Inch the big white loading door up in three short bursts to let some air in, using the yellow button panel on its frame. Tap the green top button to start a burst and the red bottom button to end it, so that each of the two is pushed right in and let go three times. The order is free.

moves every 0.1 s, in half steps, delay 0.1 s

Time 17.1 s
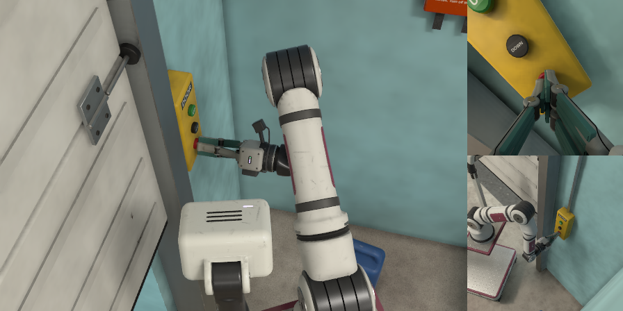C553 R466781472403500525520558579000e514696442

R589494477500500500540
R590494476501498501540e574502507
R583496477501498501540e585500504
R563496483499500501540e574498499
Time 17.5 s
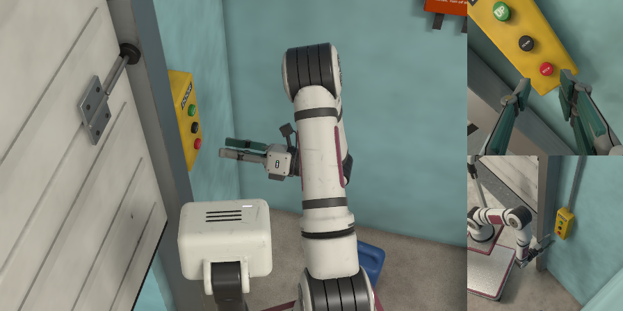C553 R483780468403500525521557579041e525696443

R539496488500500500540e548498496
R520496494500498500540e521500498
R507496496
hold
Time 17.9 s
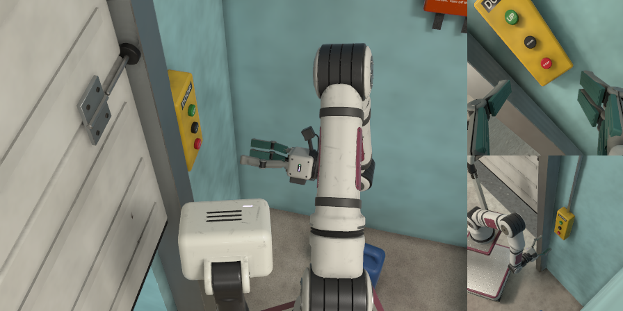C553 R493780465403500525520558579102e536695443

hold
hold
hold
hold
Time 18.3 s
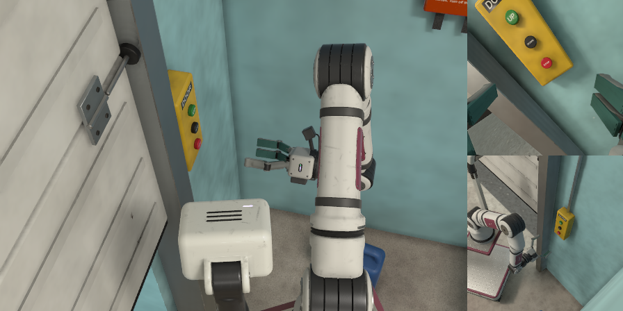C553 R493780465403500524520558579120e536696443

hold
hold
hold
hold
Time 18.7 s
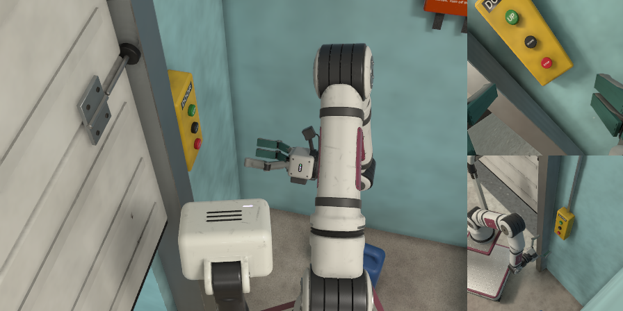C553 R493780465403500524520558579120e536696443

hold
hold
hold
hold
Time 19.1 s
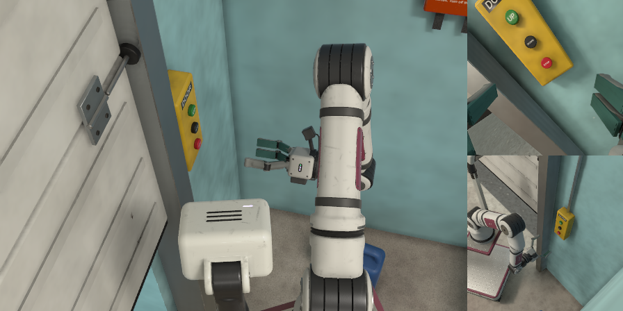C553 R493780465403500524520558579120e536696443

done
